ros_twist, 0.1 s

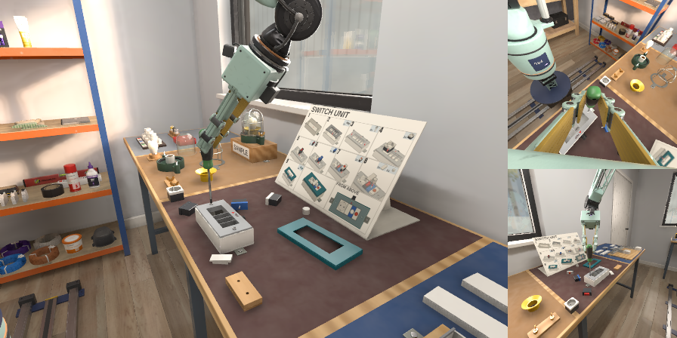R 653 -46 225, -37 52 -77, 80 60 2, 32. Base. Camera 412 -710 390, 45 83 -33, 87 -48 -3

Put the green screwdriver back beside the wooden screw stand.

twist: {linear: {x: -0.020, y: -0.101, z: 0.030}, angular: {x: 0.24, y: -0.44, z: 0.43}}
gripper: {position: 0.022}
cmd_vel: {linear: {x: 0.000, y: 0.000}, angular: {z: 0.00}}
